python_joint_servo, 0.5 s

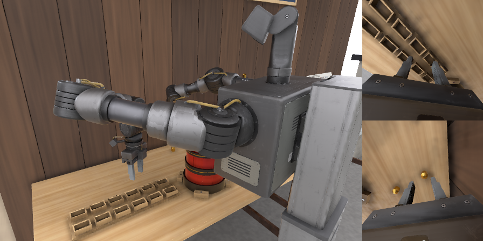R joints 95 -1 -129 48 -62 29 -114, 661 -131 76, -1 0 -100, 98 -19 -1, 42. L joints 101 35 -113 116 -71 1 14, 466 245 113, 0 0 -100, 41 -91 0, 50. Torso joints 677. Base. Camera -227 657 631, 68 -65 -35, -69 -72 0
right.servo_j([1.653, -0.011, -2.251, 0.846, -1.078, 0.505, -1.995])
right.gripper.move(0.042)
left.servo_j([1.765, 0.615, -1.973, 2.026, -1.241, 0.019, 0.237])
left.gripper.move(0.050)
torso.move(0.677)
base.move(0.000, 0.000, 0.000)

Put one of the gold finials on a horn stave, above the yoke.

right.servo_j([1.617, -0.026, -2.242, 0.782, -1.088, 0.495, -2.035])
left.servo_j([1.754, 0.614, -1.977, 2.021, -1.235, 0.009, 0.232])
torso.move(0.681)
